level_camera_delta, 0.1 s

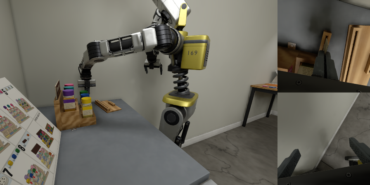R 128 91 1038, 24 76 60, 93 0 -36, 110. L -351 262 855, 0 100 0, 88 0 47, 2. Base. Camera 344, 1 25 97, 100 -4 0

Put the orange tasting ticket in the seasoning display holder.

R500500500 L501511502492501495498 B500500500
